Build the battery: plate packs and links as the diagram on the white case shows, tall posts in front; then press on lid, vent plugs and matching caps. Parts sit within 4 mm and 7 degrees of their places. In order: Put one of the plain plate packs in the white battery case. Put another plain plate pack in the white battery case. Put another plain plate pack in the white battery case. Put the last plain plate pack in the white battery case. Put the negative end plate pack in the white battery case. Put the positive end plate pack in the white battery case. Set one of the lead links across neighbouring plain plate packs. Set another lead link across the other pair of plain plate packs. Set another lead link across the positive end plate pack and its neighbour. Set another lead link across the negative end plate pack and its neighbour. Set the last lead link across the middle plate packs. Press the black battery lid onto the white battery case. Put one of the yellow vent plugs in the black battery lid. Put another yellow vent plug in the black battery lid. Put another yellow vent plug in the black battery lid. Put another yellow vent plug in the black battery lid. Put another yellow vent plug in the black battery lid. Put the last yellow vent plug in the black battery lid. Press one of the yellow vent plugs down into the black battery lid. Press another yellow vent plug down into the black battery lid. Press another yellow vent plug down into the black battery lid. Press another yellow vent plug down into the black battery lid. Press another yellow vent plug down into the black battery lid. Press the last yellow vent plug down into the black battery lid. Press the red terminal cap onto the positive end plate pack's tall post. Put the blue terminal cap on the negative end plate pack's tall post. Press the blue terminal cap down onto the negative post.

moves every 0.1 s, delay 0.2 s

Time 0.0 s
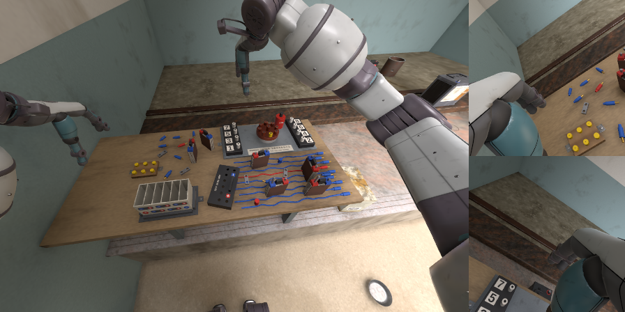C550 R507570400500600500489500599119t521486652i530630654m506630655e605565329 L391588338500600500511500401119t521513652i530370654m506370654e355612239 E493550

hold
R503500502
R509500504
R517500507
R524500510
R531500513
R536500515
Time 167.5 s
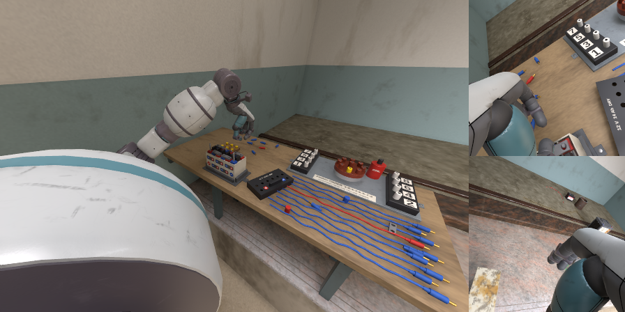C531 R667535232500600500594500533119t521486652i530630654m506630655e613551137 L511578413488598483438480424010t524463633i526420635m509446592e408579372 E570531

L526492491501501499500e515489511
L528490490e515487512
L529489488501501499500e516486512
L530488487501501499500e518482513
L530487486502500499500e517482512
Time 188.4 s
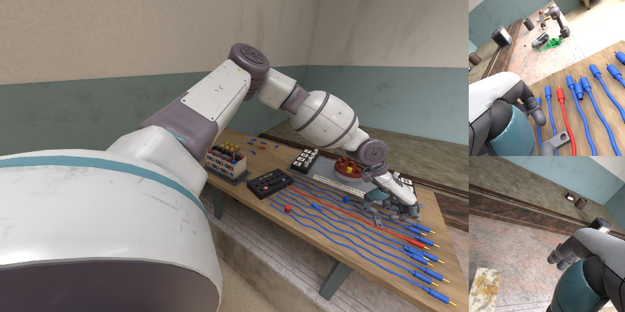C531 R667535232500600500594500533119t521486652i530630654m506630655e613551137 L626616341503600499411503546016t524468633i526418635m508446592e506509379 E570531

Li500499500m500500501
Lt500499500
Lm500500501
L500501500
L500505499
L500509499500500499500
L500513500
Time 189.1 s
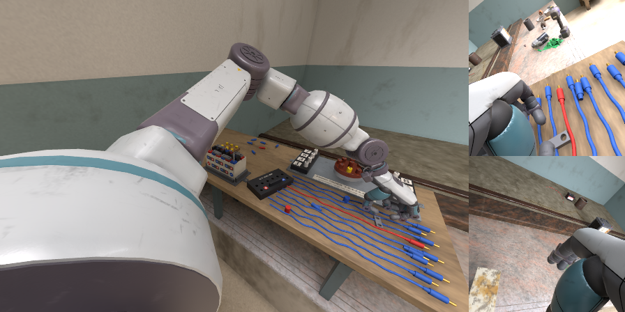C531 R667535232500600500594500533119t521486652i530630654m506630655e613551137 L626616341503600499411503546016t524467633i526416635m508446593e506509379 E570531

L500514500
L501514500
L500512500
L500509500
L500506500
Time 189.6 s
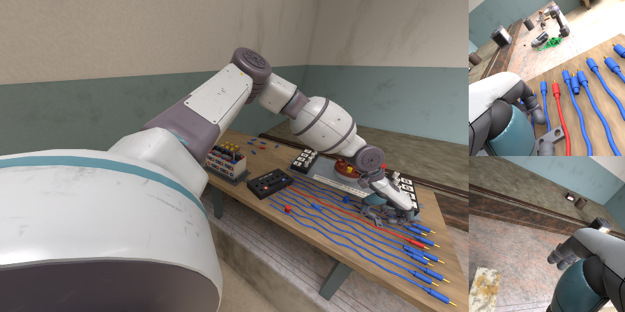C531 R667535232500600500594500533119t521486652i530630654m506630655e613551137 L626623341503600499411503546016t524467633i526416635m508446593e508513379 E570531

L500506500
L500506501
L500504501
Lt500500501i500501501
hold
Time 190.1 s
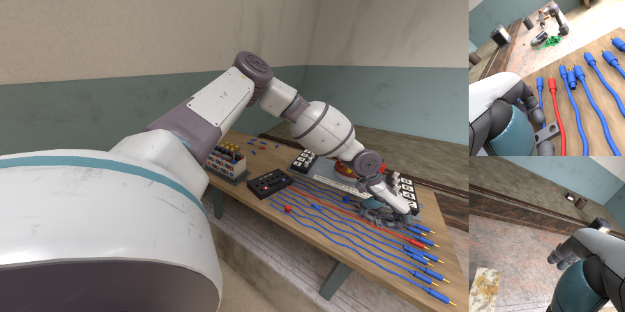C531 R667535232500600500594500533119t521486652i530630654m506630655e613551137 L626626341503600499411504546015t524467633i526416635m508446593e509514379 E570531

L500504500
Lt500498500i500502500
Lt500495500i501505500
hold
Li501505500
Li500504501
Li500504501
Lt500498501i500504501
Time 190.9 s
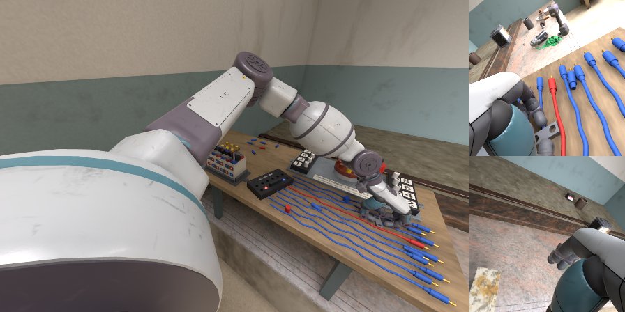C531 R667535232500600500594500533119t521486652i530630654m506630655e613551137 L626626341504600499411504546008t524463633i527422635m508446593e509514379 E570531

Lt500497500i500505500
Lt500501500i500505500
Lt500499500i500501500
Lt500497499i500502499m500500497
Lt501494498i501504498m500501496
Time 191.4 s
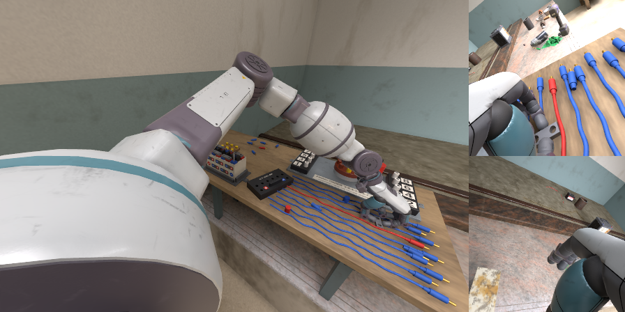C531 R667535232500600500594500533119t521486652i530630654m506630655e613551138 L626625341504600499411504546006t524462633i527427635m508446593e509514379 E570531

L499503501
L499500501t501494498i501505498m500500496e500496499
L499496501m500500496
L499491501i501506498m500500496
L498486501500499500500t501494498m500500496
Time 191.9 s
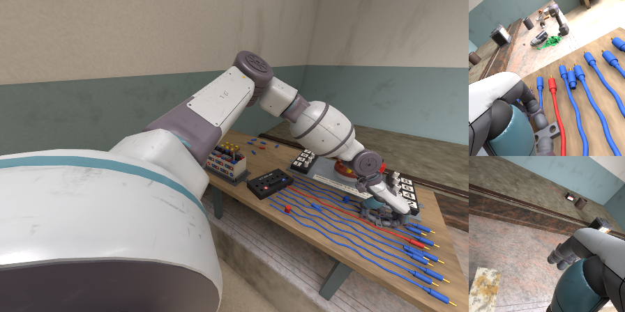C531 R667535232500600500594500533119t521486652i530630654m506630655e613551137 L626625341503600499411504546004t524461632i527427635m509446587e508513379 E570531

L495480503500498500500
L491475505500497501500m500500496
L485471509500496501500
L478468513500494501500m500499497
L470468518500492501500e465469499
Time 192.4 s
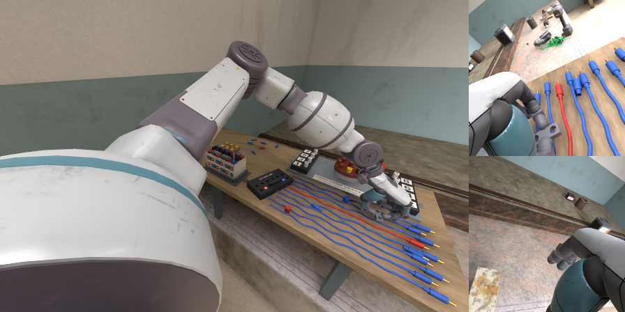C531 R667535232500600500594500533119t521486652i530630654m506630655e613551137 L622615343503600499409503542004t524461633i527427635m509446581e502506379 E570531

L465469522500490502500
L461473524500489502500m500499498
L459476525501488502500
L457480527501488503500e458470492
L456482527501487503500
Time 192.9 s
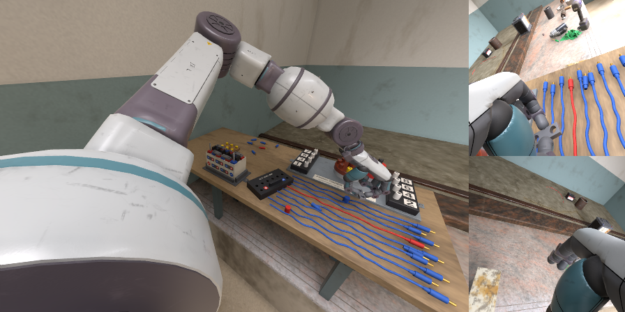C531 R667535232500600500594500533119t521486652i530630654m506630655e613551137 L604600354502600499403502525004t524461633i527427635m509444579e481491378 E570531

L456484527500487503500
L456486527500487503500e460477488
L455488529500487503500e462477485
L455489529501487503500
L455490528501487503500
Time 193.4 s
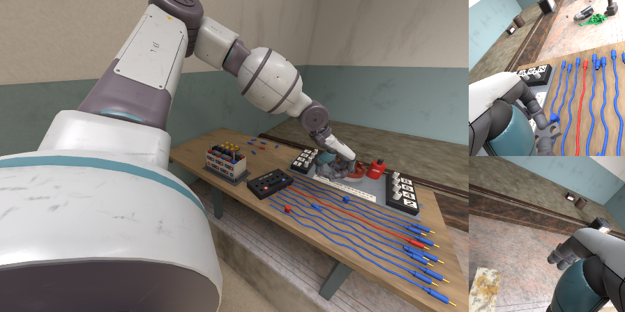C531 R667535232500600500594500533119t521486652i530630654m506630655e613551137 L582592368499600499400499503004t524461633i527427635m509444578e459479373 E570531

L454491529501487503500
L454493529500487503500e469481481
L454493530500487503500
L454494529500487503500
L454495529500486503500
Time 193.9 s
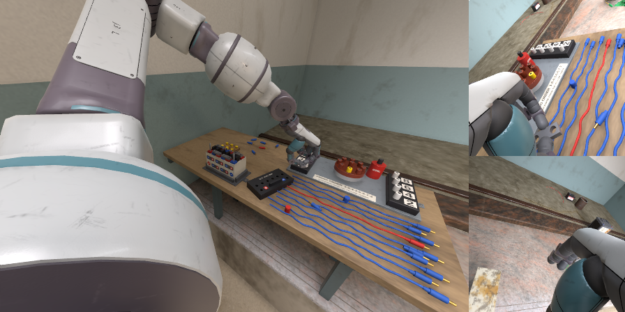C531 R667535232500600500594500533119t521486652i530630654m506630655e613551137 L558588383496600498402496480004t524461633i527427635m509444578e441470364 E570531

L454496530500486503500e478484480
L454496530500487502500e480486480
L453498530500487502500e480488482
L453499530500487503500e482490483
L453499530499486503500e484492485
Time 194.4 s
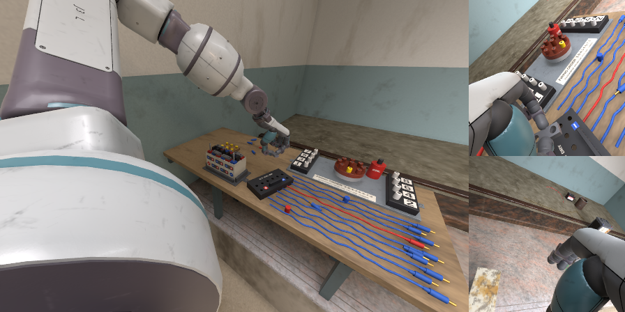C531 R667535232500600500594500533119t521486652i530630654m506630655e613551137 L535586397494600496410493458004t524461633i527427635m509444578e427465355 E570531

L454500530499486502500e485493486
L454501529500487502500
L454503529500487502500
L454504529499487502500
L456506528499487502500
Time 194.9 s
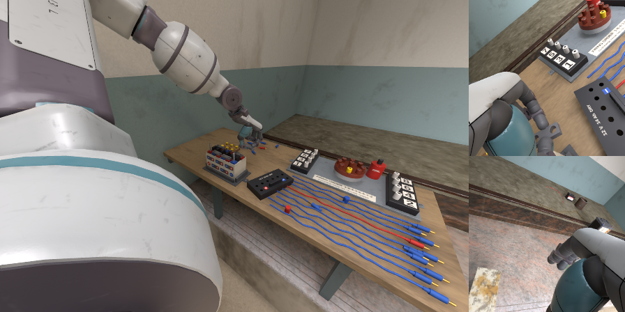C531 R667535232500600500594500533119t521486652i530630654m506630655e613551137 L509587414493599492424489436004t524461633i527427635m509444578e418463349 E570531

L461509524499489502500e499498496
L469509520500491502500e503497498
L480510513500494502500e504499501
L489509508e505499503
L495506503500499501500e506499502
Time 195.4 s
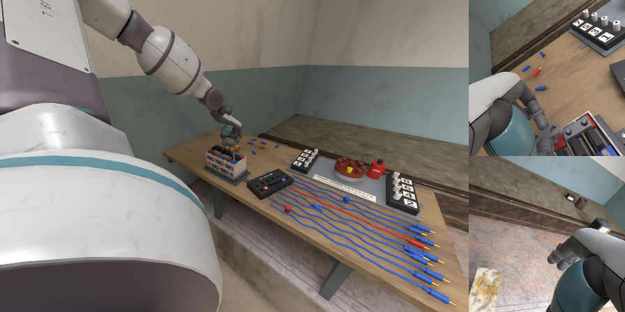C531 R667535232500600500594500533119t521486652i530630654m506630655e613551137 L493592423492599489436487425004t524461633i527427635m509444578e415464348 E570531

Le504498500
hold
hold
L500503500501499500500
L501505500501498499500
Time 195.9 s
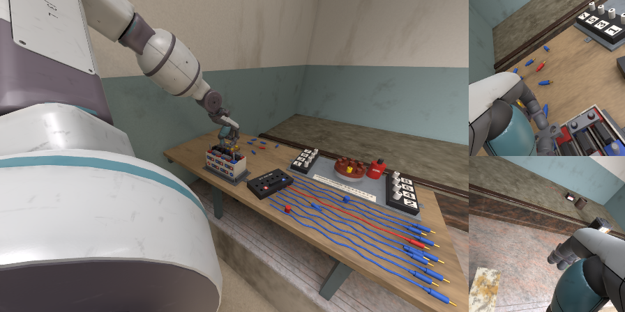C531 R667535232500600500594500533119t521486652i530630654m506630655e613551137 L492593424492599489436486424004t524461633i527427635m509444578e416463349 E570531

L501506500501498499500
L501506500
L500505500
L500504500
L499503500
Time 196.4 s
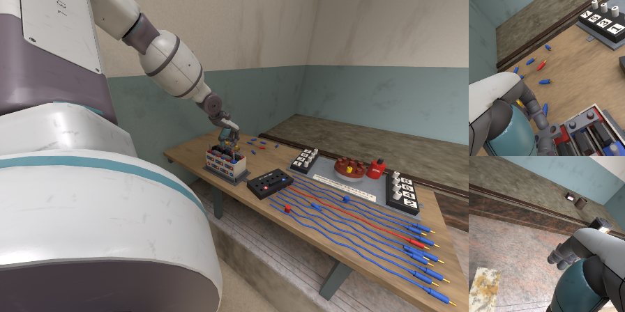C531 R667535232500600500594500533119t521486652i530630654m506630655e613551137 L492596424493599490438488423004t524461633i527427635m509444578e421462349 E570531

L499503499
L499503499502500499500
L499503499503500498500
L500503499504500497500
L500502499503500497500
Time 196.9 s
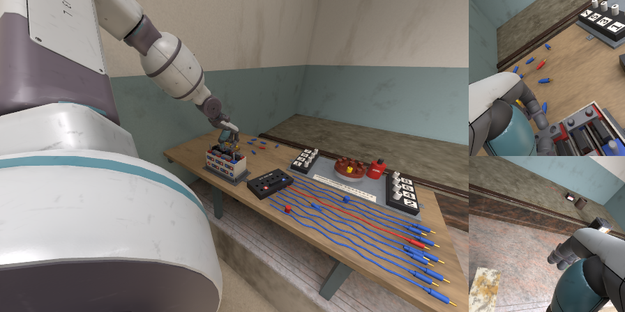C531 R667535232500600500594500533119t521486652i530630654m506630655e613551137 L492597424494600492438490423004t524461633i527427635m509444578e423460349 E570531

L500502500502500498500
hold
L500500500
hold
hold
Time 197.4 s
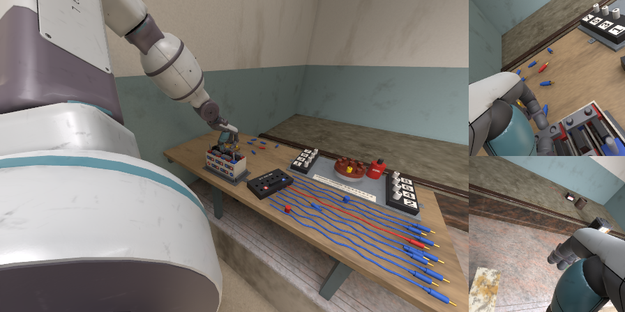C531 R667535232500600500594500533119t521486652i530630654m506630655e613551137 L492598424497600495437495422004t524461633i527427635m509444578e426459349 E570531

hold
Lt500497499i500503498
Lt501500500i500501500
Lt500501500i500499500
hold
Lt500501500i500499500
Lt500502500i500498500
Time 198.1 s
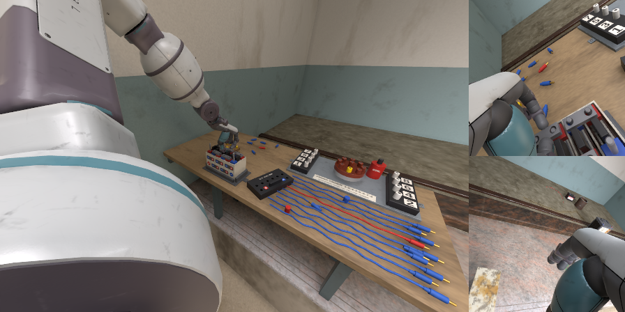C531 R667535232500600500594500533119t521486652i530630654m506630655e613551137 L492598424497600495437495422006t524462633i527426635m509444578e426458349 E570531

Lt500504500i500496500
hold
hold
hold
L500497500t500499500i499498500m500501505
L499491500t500498500m500502509
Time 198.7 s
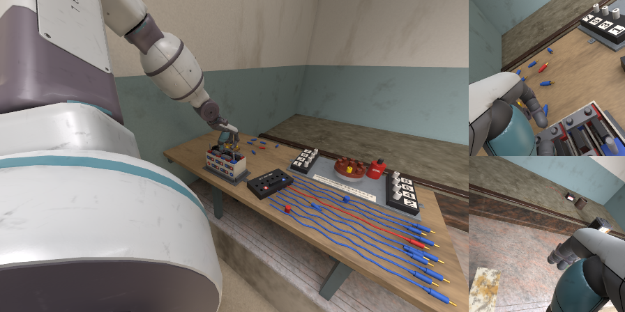C531 R667535232500600500594500533119t521486652i530630654m506630655e613551137 L492598424497600495437495422012t524466633i527423635m509444578e426458349 E570531

L499483500m500502509
L499475500m500500508
L500474500m500499506
L500478500
L501486500
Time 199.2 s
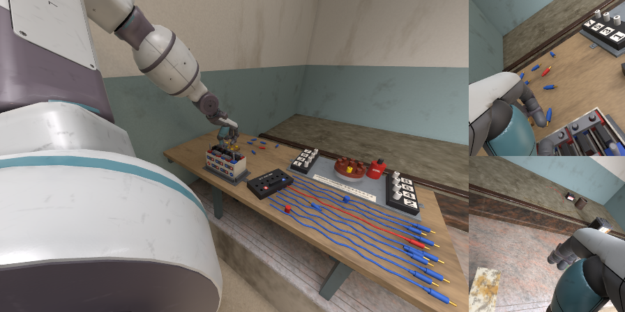C531 R667535232500600500594500533119t521486652i530630654m506630655e613551138 L492588424497600495437495422010t524464633i526421635m509446591e418459344 E570531

Lm500500501
Lm500500501
hold
hold
Lt500500502i500498502m500500501
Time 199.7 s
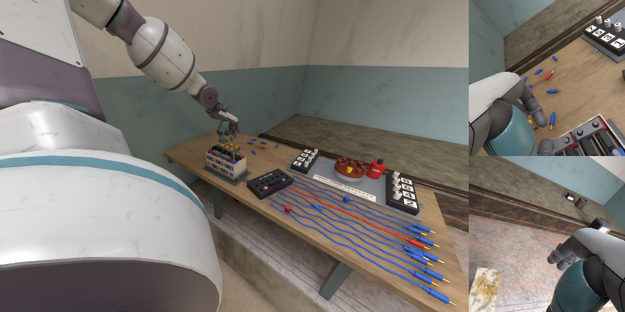C531 R667535232500600500594500533119t521486652i530630654m506630655e613551137 L492585424497600495437495422010t524464633i526421635m509446593e415459342 E570531

Lt500507509i499488512m499499511
Lt500523519i501470519m498482542
Lt501537519i503458515m499455557
Lt499538511i507464506m501429547
Lt498527501i507481500m502447521
Lt497514498i505493499m502469503
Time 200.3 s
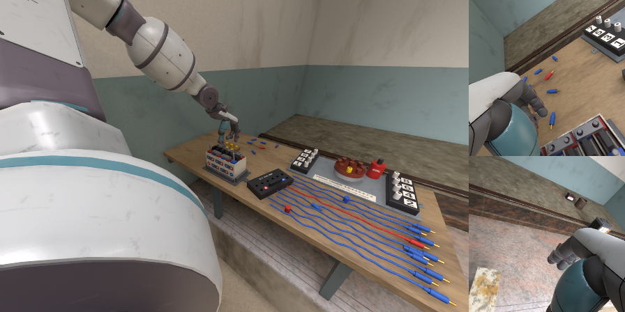C531 R667535232500600500594500533119t521486652i530630654m506630655e613551137 L492585424497600495437495422087t525499655i529377655m507405651e415459342 E570531

Lt498507498m501487499
hold
Lm500495500
L500499500t500498501i500502501m500503500
L500492499t500495501i500505501m500507500
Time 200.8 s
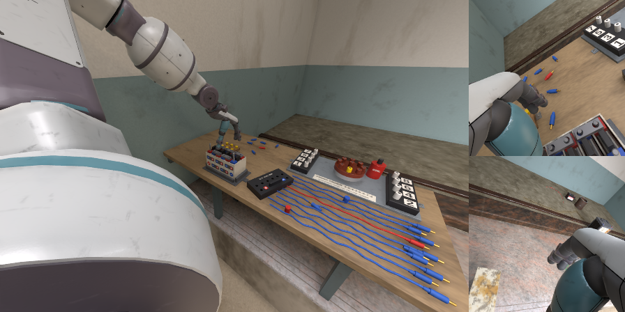C531 R667535232500600500594500533119t521486652i530630654m506630655e613551137 L492585424497600495437495422119t522513652i533371654m509370654e415459342 E570531

L499484498500499500500t500491501i500508501m500510500
L499475493500498500500t500489501i500510500m500511500
L499468487500496500500t500489500i500510499m500511500e486491478
L498464479500494500500i500510499m500511500e486486470
L497465472500492500500i500510500m500511500e477492467
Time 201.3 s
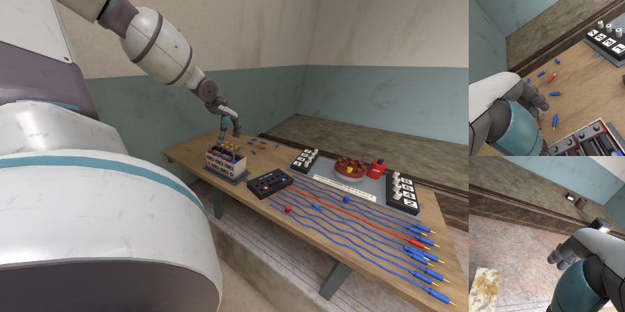C531 R667535232500600500594500533119t521486652i530630654m506630655e613551137 L492576421498600495440495420098t522502655i533383655m509384654e411456336 E570531

L498467465500490500500t499498498i500510500m500511500e459509470
L500469459500487500500t499495500i500511500m500511500e446525476
L501473457501484500500t500491500i500511500m500511500e452527482
L504479456501483500500t500490500i500511500m500511500e466521488
L510485458500482500500t500489500i500511500m500512500e481515497
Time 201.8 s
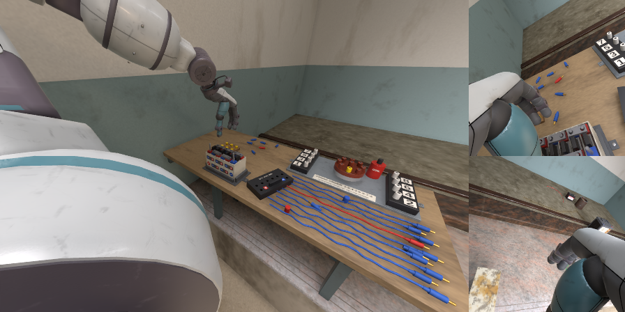C531 R667535232500600500594500533119t521486652i530630654m506630655e613551137 L492559401499600496460497408069t521492653i533401654m509403654e392461322 E570531

L515490461500482501500t500489500i500511500m500511500e492512507
L519495466500482501500t500489500i500511500m500511500e501512520
L522500471500482500500t500489500i500504500m500505500e509514532
L525504477499482500500t500489500i500504500m500504500e518516545
L528508481499482501500t500489500i500503500e530512550
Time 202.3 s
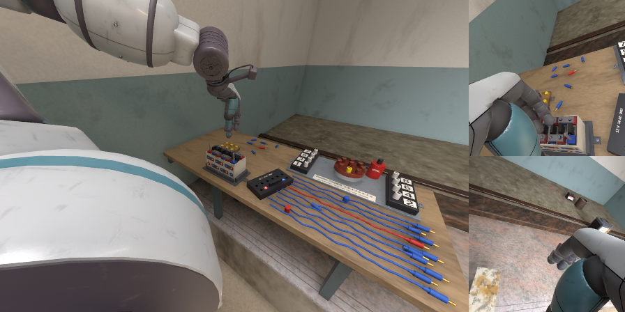C531 R667535232500600500594500533119t521486652i530630654m506630655e613551138 L498554384501600498488498401040t521477653i533416654m509418655e387468327 E570531

L533511486500483501500t500500499i500502500m500502500e545500547
L537516490500483501500t500501500m501500500
L539520495500483501500t500499500i500501500e560502549
L540524499499484501500t500496500e557528562
L537527504499485500500t500495500e552540561
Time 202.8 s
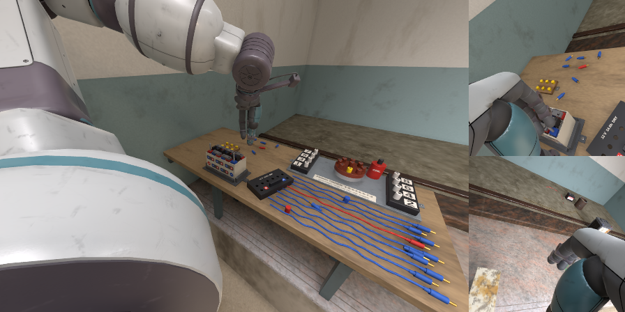C531 R667535232500600500594500533119t521486652i530630654m506630655e613551138 L515560378500600499520499402033t521471653i533418654m509419655e410469350 E570531

L532528507500487500500t500498500i500501500m499501500e550528544
L529527506500489500500t500495499i500503499m499503499
L529527505500491500500t500498500i501500500m499500500
L528531506500492500500t500497500i500501500m500501500e544515521
L526537508501492500500t500501501i500499501m500498501e543517520
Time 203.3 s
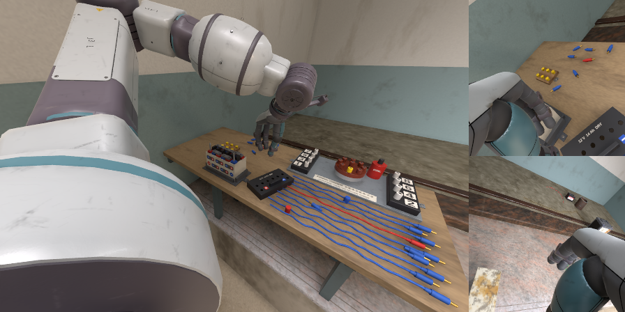C531 R667535232500600500594500533119t521486652i530630654m506630655e613551137 L532574380500600499541499409024t521465653i533420654m509420654e436480370 E570531

L522544509500493500500t500501500m500499500e542514516
L519546508500495499500t500501500
L513542505500497499500
L507534502500498499500
L503525501
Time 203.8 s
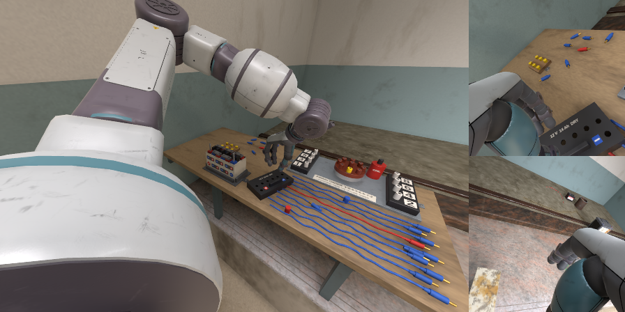C531 R667535232500600500594500533119t521486652i530630654m506630655e613551137 L542595384499600499551500414026t521465653i533419655m509419654e458488378 E570531

L501517501
L500508500
hold
hold
hold
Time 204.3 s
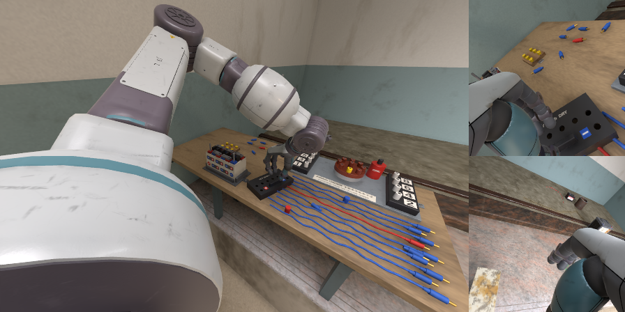C531 R667535232500600500594500533119t521486652i530630654m506630655e613551137 L543603384500600499552499414026t521465653i533419655m509419654e462490379 E570531

L500505500
L500511500501500500500
L500515500
L500515500
L500515500
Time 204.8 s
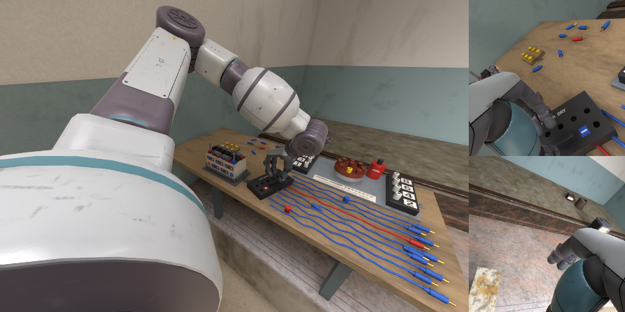C531 R667535232500600500594500533119t521486652i530630654m506630655e613551137 L543606384500600500552500414026t521465653i533419655m509419654e464491380 E570531

L500514500
L500511500
L500507500
L500503500
hold
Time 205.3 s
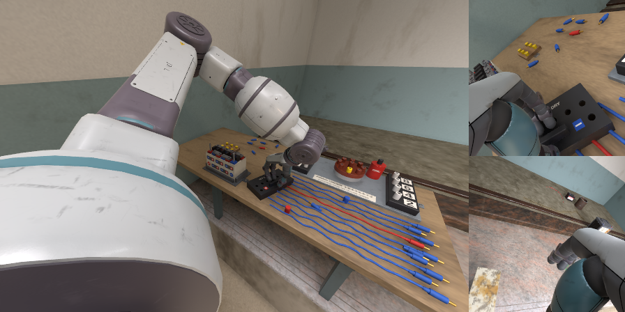C531 R667535232500600500594500533119t521486652i530630654m506630655e613551137 L543613384500600500552500414026t521465653i533419655m509419654e467494381 E570531

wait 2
Lt500497500i500504500m500503500
Lt500496500i500506500m500505500
Lt500496500
Lt500496500i500507499m500505500
Lt500496500i500507499m500505500
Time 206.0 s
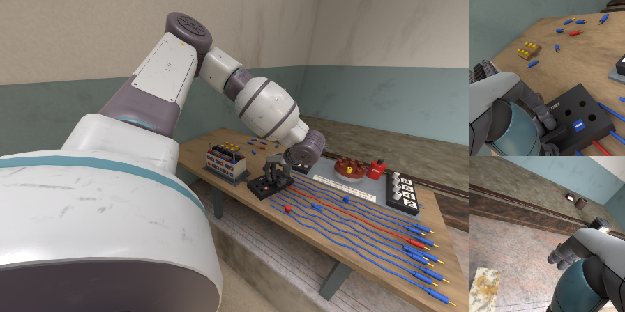C531 R667535232500600500594500533119t521486652i530630654m506630655e613551137 L543612384500600501552501414019t522462653i534423655m509423654e467494381 E570531

Li500506500m500505500
Lt500497500i500505500m500505500
Lt500497500i500501500m500505500
Lt500496500i500499500m500505500
Lt500496499i500503499m500501499
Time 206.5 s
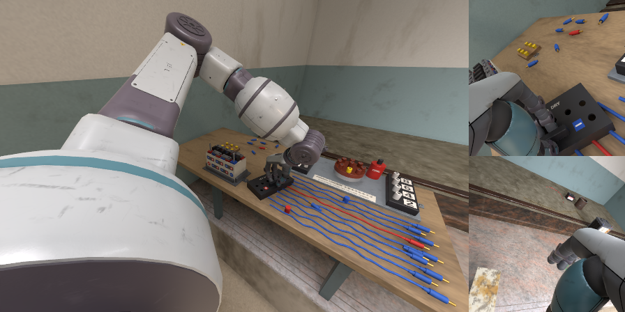C531 R667535232500600500594500533119t521486652i530630654m506630655e613551137 L543612384500600500552500414008t522459653i534430655m509430655e466494381 E570531

Lt501488496i499508497m500505497
Lt502480493i498512496m499509495
L500500500t502478492i497512496m499511495
L500498500t502478492i497512496m499511495
L500494500
L500490500
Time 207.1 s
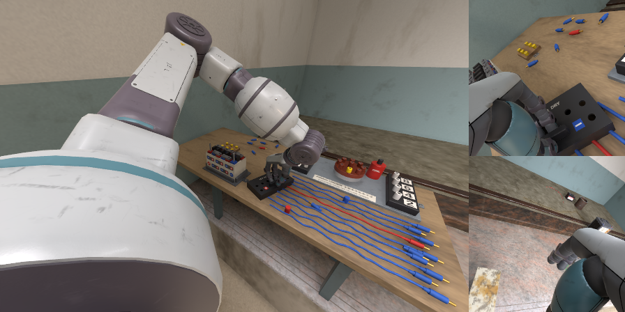C531 R667535232500600500594500533119t521486652i530630654m506630655e613551137 L543612384500600500552500414004t522456653i533432655m509431654e466494381 E570531

L500491500
L500495500
hold
hold
L500494500
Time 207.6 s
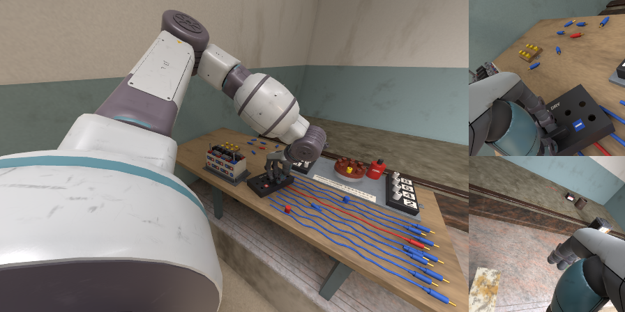C531 R667535232500600500594500533119t521486652i530630654m506630655e613551137 L543609384500600500552500414004t522456653i533431655m509431654e465493381 E570531

L499488500
L499479500
L497473501500501500500
L495465502500503501500
L492460503500505501500
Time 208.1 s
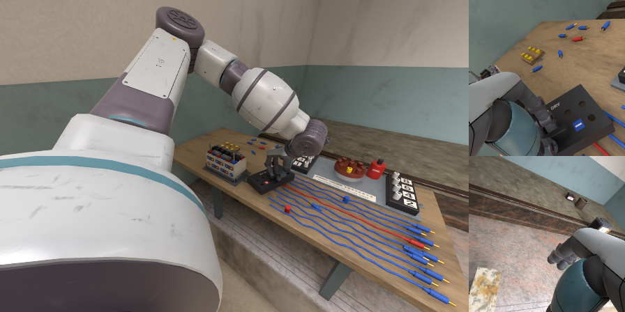C531 R667535232500600500594500533119t521486652i530630654m506630655e613551137 L543600384500600500551500414004t522456653i533431655m509431654e460490380 E570531

L488457505501507500500e459501496
L484459507501509500500e454506496
L482464509500510500500e457494489
L481468510500511500500e462477479
L479471509501512500500e461479477
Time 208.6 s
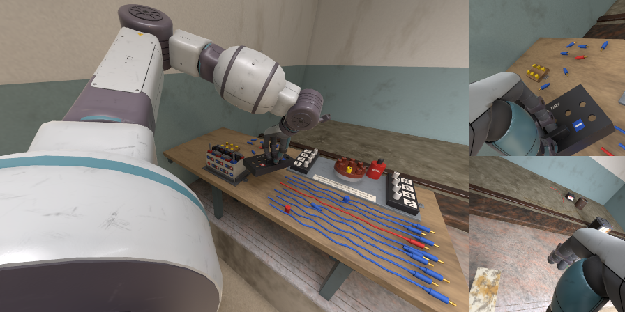C531 R667535232500600500594500533119t521486652i530630654m506630655e613551137 L537582387501600500539500408004t522456653i533431655m509431654e440489376 E570531

L478474509501513500500e457489479
L476477511501514500500
L474480513501515500500
L472482514501516500500
L471484514501517500500
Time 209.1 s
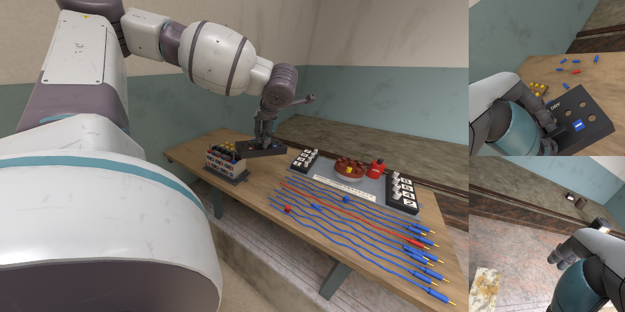C531 R667535232500600500594500533119t521486652i530630654m506630655e613551137 L525569393501600501516501401004t522456653i533431655m509431654e418483365 E570531

L470486514501517500500
L470489514501518500500
L469492514500518500500
L469496515500518499500
L469498515500517499500
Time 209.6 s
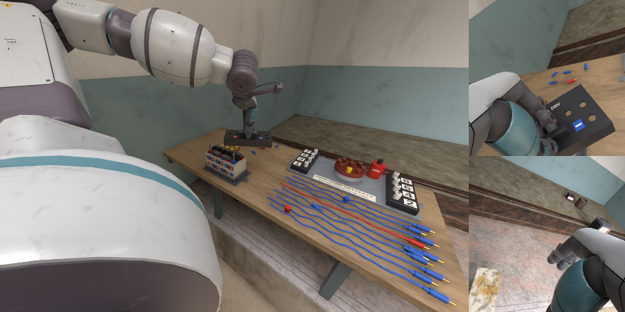C531 R667535232500600500594500533119t521486652i530630654m506630655e613551137 L510563400501600501484501401004t522456653i533431655m509431654e394482349 E570531

L470501515501517499500
L470504514501518500500
L470508514500518500500
L469513515500518499500
L472519514500516499500
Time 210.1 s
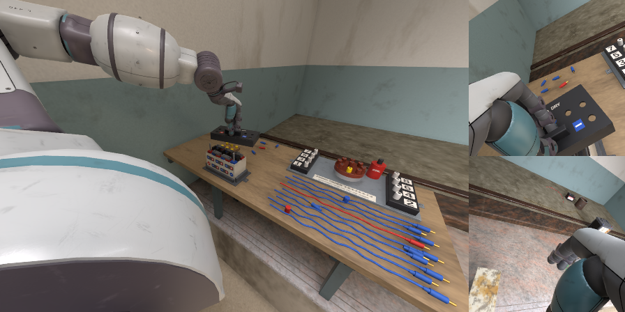C531 R667535232500600500594500533119t521486652i530630654m506630655e613551137 L493565408503600500451502413004t522456653i533431655m509431654e378487336 E570531

L477524511500513500500
L484525508500510500500
L492522504
L497515501500502500500
L500507500
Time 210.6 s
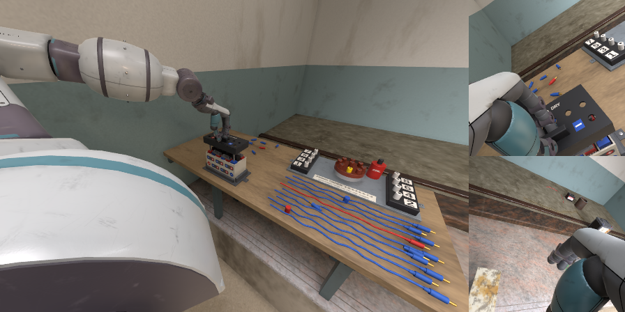C531 R667535232500600500594500533119t521486652i530630654m506630655e613551137 L484577413504600500436502423004t522456653i533431655m509431654e371496332 E570531

L500501500
hold
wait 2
L500502500
L500505500
L500507500
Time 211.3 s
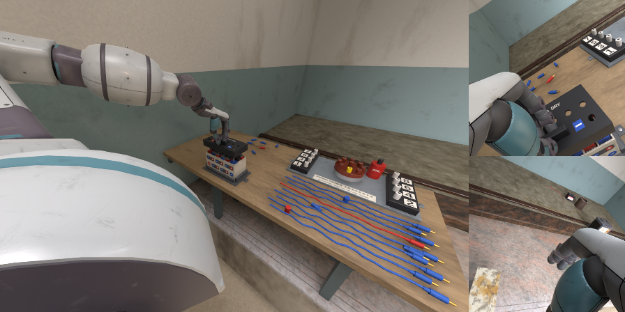C531 R667535232500600500594500533119t521486652i530630654m506630655e613551137 L484578413504600500436502423004t522456653i533431655m509431654e371496333 E570531

L500508500
L500508500
L500508500
L500509500
L500510500
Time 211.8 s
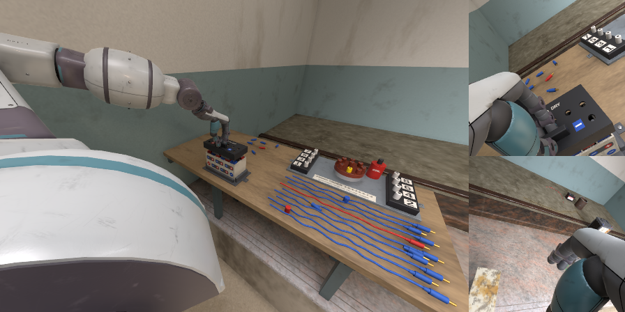C531 R667535232500600500594500533119t521486652i530630654m506630655e613551137 L484582413504600500436502423004t522456653i533431655m509431654e372496334 E570531

L500510500
L500510499
L500509499
L500506500e498506502
L500503500e498505501
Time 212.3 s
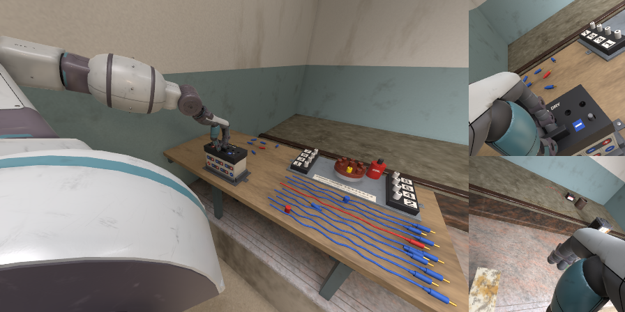C531 R667535232500600500594500533119t521486652i530630654m506630655e613551137 L484587413504600500436502423004t522456653i533431655m509431654e372497336 E570531

Le499502500
hold
hold
L500502500499500501500
L501506501497501502500
